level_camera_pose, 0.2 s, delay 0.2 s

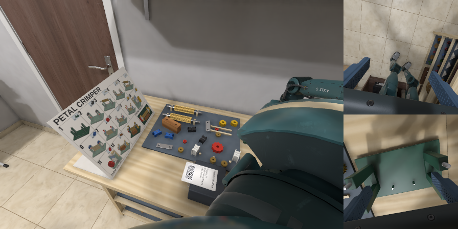R 459 491 490, 1 100 4, 95 0 -31, 110. L -466 286 -59, 0 100 0, 32 0 95, 110. Base. Head -42 41. Camera 585, 0 66 75, 100 0 0
R615623373501600504595500469110 L384572235500600500532500595110 B500500500 E500500

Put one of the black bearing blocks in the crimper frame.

R600608372501600503593500463067
